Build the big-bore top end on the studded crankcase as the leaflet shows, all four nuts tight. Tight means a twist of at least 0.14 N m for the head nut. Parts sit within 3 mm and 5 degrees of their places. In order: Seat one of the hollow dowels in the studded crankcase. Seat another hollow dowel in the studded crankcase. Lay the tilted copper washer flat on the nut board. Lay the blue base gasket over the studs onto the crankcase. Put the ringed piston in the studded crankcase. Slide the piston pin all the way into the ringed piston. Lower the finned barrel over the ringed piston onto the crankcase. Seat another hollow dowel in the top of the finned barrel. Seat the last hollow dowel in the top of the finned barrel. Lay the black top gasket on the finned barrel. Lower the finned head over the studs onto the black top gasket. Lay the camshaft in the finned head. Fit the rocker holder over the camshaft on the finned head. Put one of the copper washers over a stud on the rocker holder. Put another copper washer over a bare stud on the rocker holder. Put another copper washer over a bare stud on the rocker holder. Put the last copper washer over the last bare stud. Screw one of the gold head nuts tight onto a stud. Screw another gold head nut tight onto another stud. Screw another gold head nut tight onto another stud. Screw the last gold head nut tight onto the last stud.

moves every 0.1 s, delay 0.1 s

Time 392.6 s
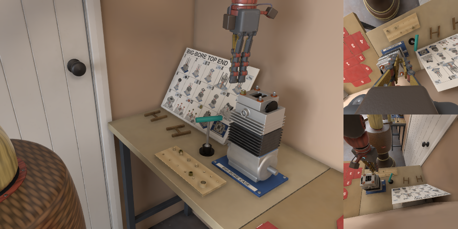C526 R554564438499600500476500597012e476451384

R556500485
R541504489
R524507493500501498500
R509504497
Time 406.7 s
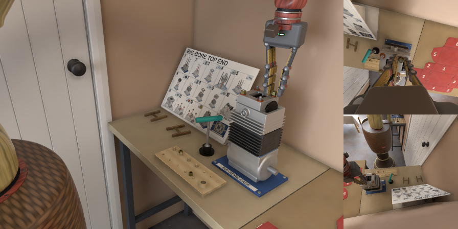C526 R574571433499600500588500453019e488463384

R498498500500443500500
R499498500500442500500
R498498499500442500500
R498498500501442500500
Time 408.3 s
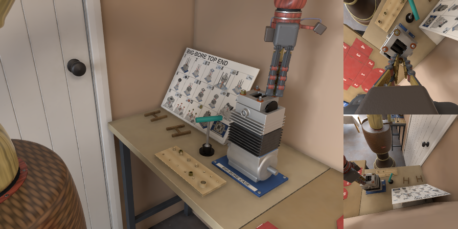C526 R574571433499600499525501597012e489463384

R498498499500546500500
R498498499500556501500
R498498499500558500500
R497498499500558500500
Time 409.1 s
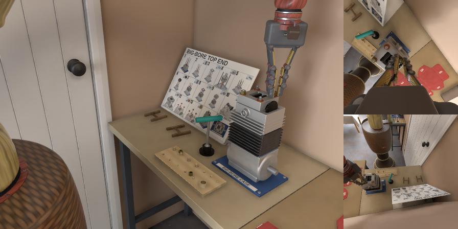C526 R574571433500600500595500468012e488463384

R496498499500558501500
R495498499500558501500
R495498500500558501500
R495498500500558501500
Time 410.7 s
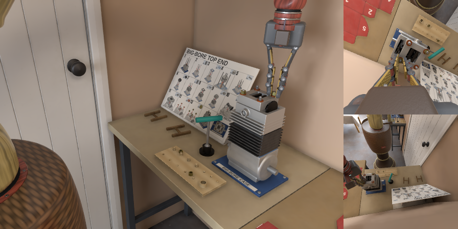C526 R574572433499600499415500553011e488463384

hold
R497498500500502500500
R498498500500496500500
R499498499500476500500
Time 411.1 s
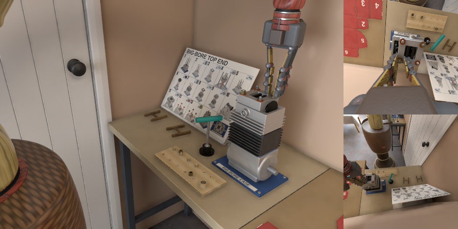C526 R573572433499600499427500568019e488463384

R499498499501454500500
R499498500501444500500
R498498500500443500500
R498498499500443500500
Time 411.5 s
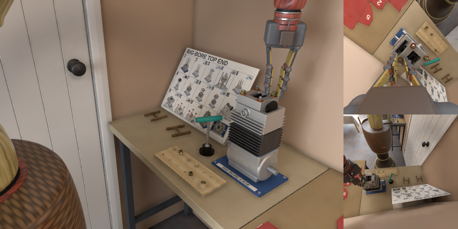C526 R574572433499600500400499508019e488463384

R499498499500442500500
R499498499500442500500
R498498500501442500500
R498498500501442500500
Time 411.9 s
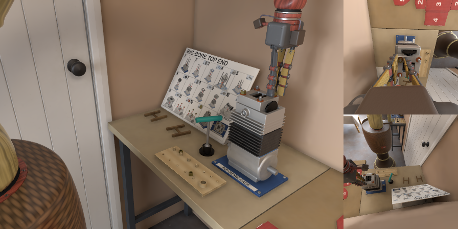C526 R574572433499600499430499429019e489463384

R499498499500443500500
R499498499500443500500
R498498500500442500500
R498498500500442500500
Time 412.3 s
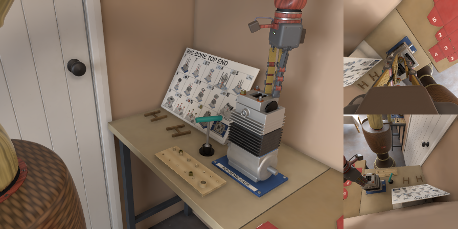C526 R574572433499600499520500402019e489463384

R498498500501442500500
R499498500501442500500
R499498499500443499500
R499498500500443499500
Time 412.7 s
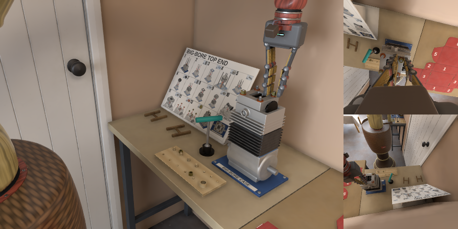C526 R574572433499600500588500452019e489463384

R498498500500442500500
R498498500500442500500
R498498500500442500500
R498498500500442500500
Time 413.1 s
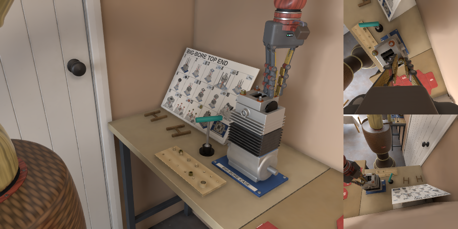C526 R574572433499600499593501537019e489463384

R498498500501443500500
R498498500501443500500
R499498499500446500488
R499498499500466500500
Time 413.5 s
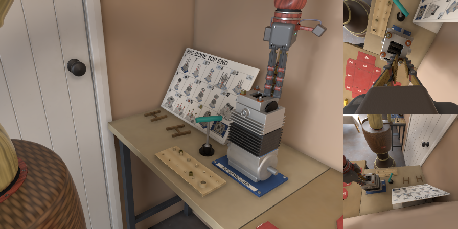C526 R574572433499600500542501591019e489463384

R498498500
hold
R498498500500500499500
hold
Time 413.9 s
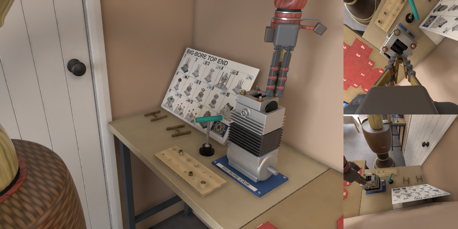C526 R574572433499600500524501597013e489463384

hold
hold
hold
hold
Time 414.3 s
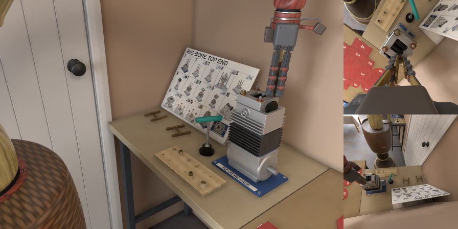C526 R574572433500600500524501597012e488463384

R498498499500524500500
R498498499500548500500
R498498499500557500500
R498498499500558500500
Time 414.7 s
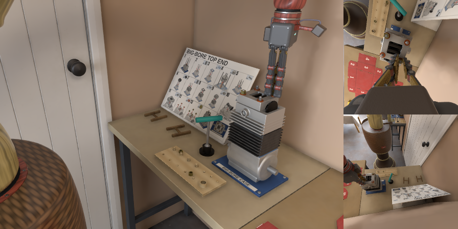C526 R574572433500600500572500569012e488463384

R498498499500558500500
R497498498500558501500
R497498498500557501500
R496498499500557501500
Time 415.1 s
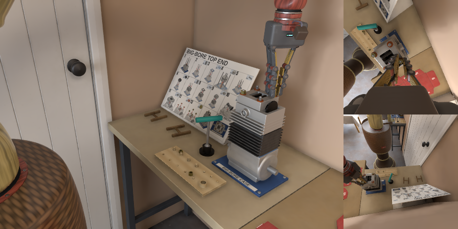C526 R574572433500600500600500499012e488463384

R496498499499558500500
R496498499499558501500
R495498499500558501500
R495498500500558500500
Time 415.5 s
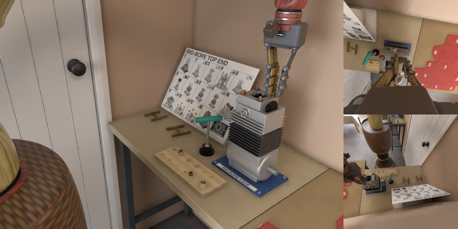C526 R574572433500600499564500423012e488463384

R495498500500557500500
R496498500500557501500
R496498500500558501500
R496498501500558501500
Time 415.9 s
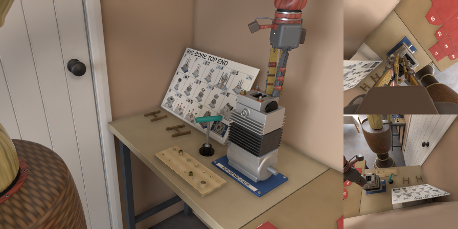C526 R574572433500600499482499402012e488463384

R496498501500558500500
R496498501500558500500
R496498501500557500500
R497498501501557500500
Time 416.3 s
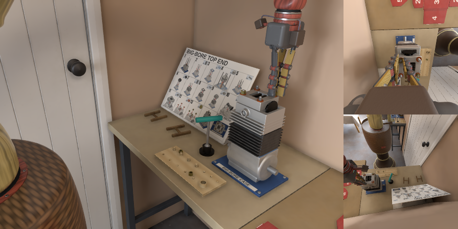C526 R574572433500600499413499450011e488463384

R497498501501558500500
R497498501500558500500
R497498501500558500500
R497498501500554500510
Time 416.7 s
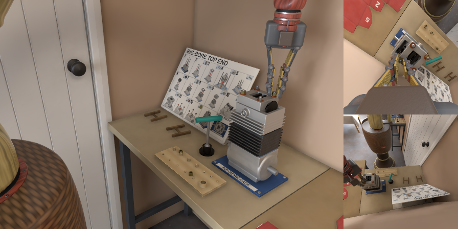C526 R574572433500600499411500545011e488463384

R497498500500533500507
R497498500500511500500
hold
hold
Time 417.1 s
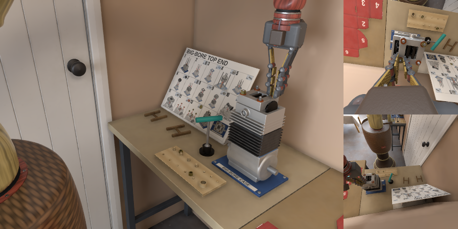C526 R574572433500600499428500569014e488463384

hold
R499498499500496500500
R499498499500476501500
R499498500501454500500
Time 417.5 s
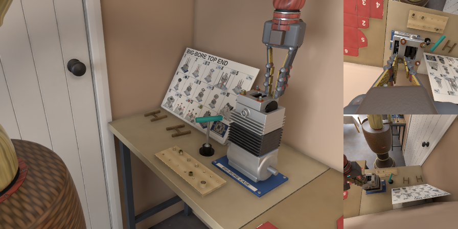C526 R573572433499600499423500564019e488463384

R499498500501444500500
R498498499500443500500
R498498499500442500500
R498498500500442500500
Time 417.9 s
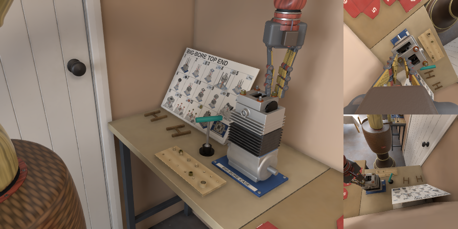C526 R574572433499600500401499486019e488463384

R498498500500442500500
R499498500501442500500
R499498499501443500500
R499498499500443500500
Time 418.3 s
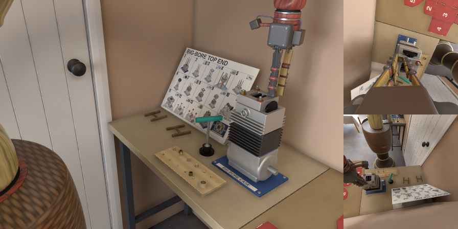C526 R574572433499600500447499415019e488463384

R498498499500442500500
R498498500500442500500
R499498500500442500500
R499497500501442500500
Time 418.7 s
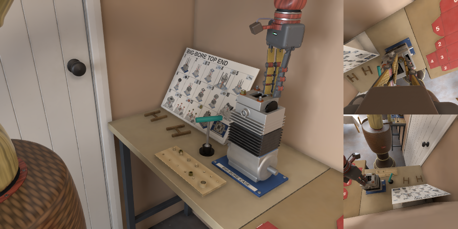C526 R574572433499600499531500405019e489463384

R498498500501443500500
R498498499500443499500
R498498500500442499500
R498497500500442500500
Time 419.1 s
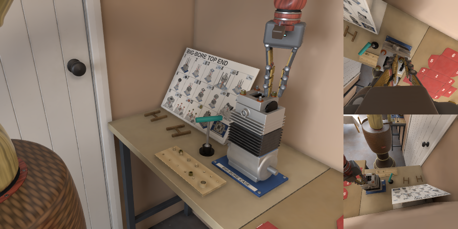C526 R574572433500600500596500473019e488463384

R499498500500442500500
R499498500500442500500
R498498500500443500500
R498498500501443500500
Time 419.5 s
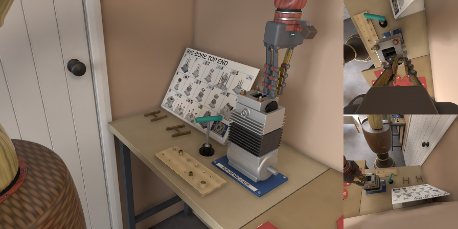C526 R574571433499600499583501556019e489464384

R498498500501442500500
R498498499500446500488
R498498499500467500500
R498498500500488500500
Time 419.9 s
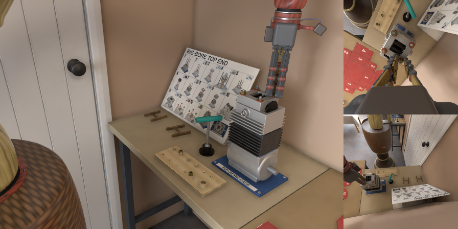C526 R574571433499600499528501596019e489464384

Re504501503
hold
hold
hold
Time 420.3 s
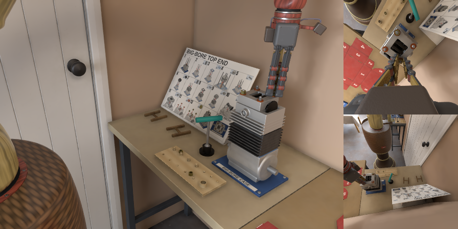C526 R574572433499600499523501597013e489463384

hold
R499498499500504499500
R499498499500524499500
R498498499500546500500
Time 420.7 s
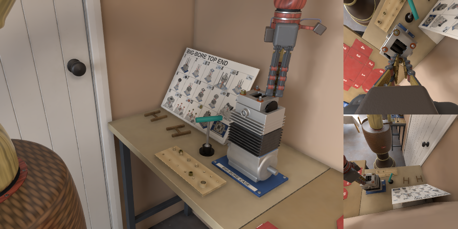C526 R574572433499600500530500595012e489463384

R498498499500556500500
R498498499500558500500
R498498499500558500500
R497498498499557501500
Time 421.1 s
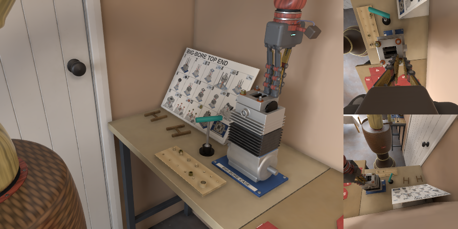C526 R574572433500600500591500542012e488463384

R497498498499557501500
R496498498500558500500
R496498499500558500500
R496498499500558501500
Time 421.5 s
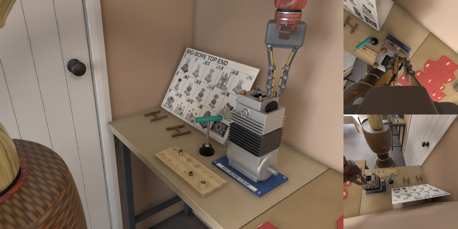C526 R574572433500600500590500457012e488463384

R496498499500558501500
R495498499500558501500
R495498500500557501500
R495498500500557501500
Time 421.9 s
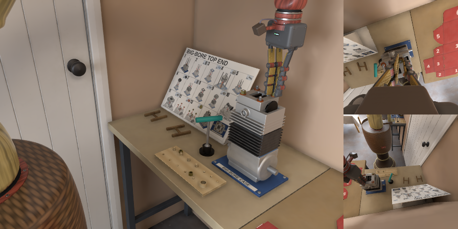C526 R574572432500600500515500401012e488462384

R496498501500558501500
R496498501500558501500
R497498501500558500500
R497498501500558500500
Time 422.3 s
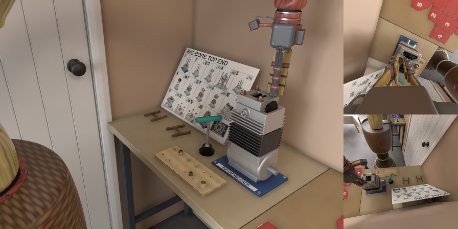C526 R574572433500600499434499425012e488463384

R497498500500558500500
R497498500500559500500
R497498499500559500500
R496498499500555501510
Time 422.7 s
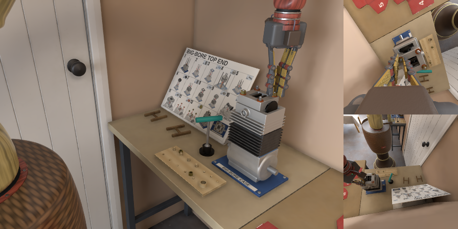C526 R574572433500600499400500491013e488463384

R497498500501534500506
R497498500500512500500
hold
hold
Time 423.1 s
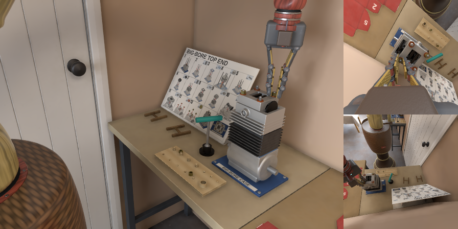C526 R574572433499600500405500532016e488463384

hold
hold
hold
hold
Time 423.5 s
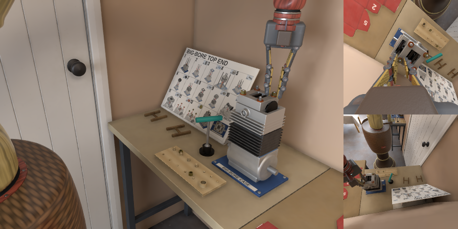C526 R573572433499600500405499532018e488463384

R496488500
R490479499500499500503
R472481496500493500500
R453491492500487500500
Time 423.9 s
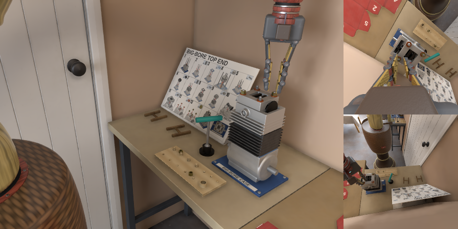C526 R569567432499600500404499527018e484457382

R442497490500483500500
R439498491500482500500
R438499491500481500500
R438502491500481501500
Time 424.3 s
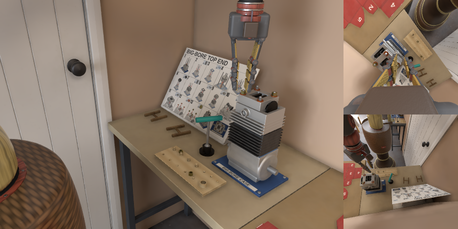C526 R543566428501600500400501501021e466444377

R441511490500481501500
R446523491499481501500e480491498
R458538493499481501500e496501507
R473550496500481501500
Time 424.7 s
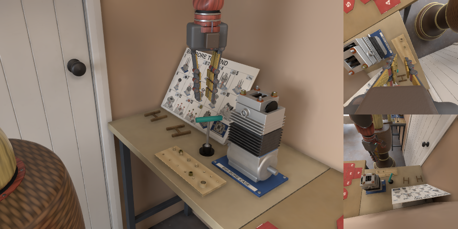C526 R521573425501600500403501476021e456439374

R486559498500481501500
R496560499500481500500
R499560498501482500500
R500559498501482500500
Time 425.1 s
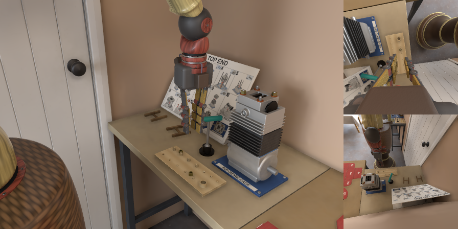C526 R516600425500600499414499449021e463447381

R500556498501483500500
R500550499501485499500
R500539500501490499500
R500527500501495499500
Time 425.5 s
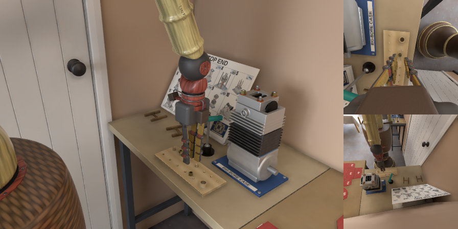C526 R516624424499600500429499430021e474462390

R500512499
R500502499
hold
hold
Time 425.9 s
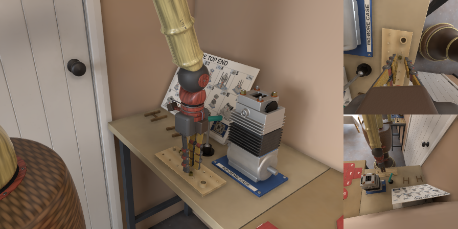C526 R516629424500600500431500428021e477467392

hold
hold
R500499499
R501499499
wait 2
